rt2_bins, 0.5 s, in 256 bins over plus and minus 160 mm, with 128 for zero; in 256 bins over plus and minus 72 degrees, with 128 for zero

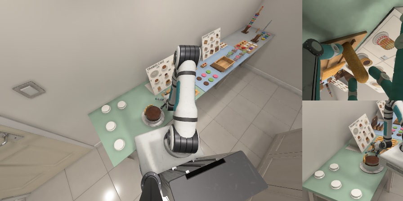R 516 -173 61, 76 -28 -58, 54 -22 81, 63, tips 0 -40 147, 110 -35 132, 23 32 147, -23 32 147, -113 -37 129. Base. Camera 9 164 888, 51 -17 -84, -31 -95 0

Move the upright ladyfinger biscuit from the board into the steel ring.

0 135 125 141 144 169 130 149 128 128 128 128 128 128 128 128 128 128 128 128 128 128 128 128 128 128
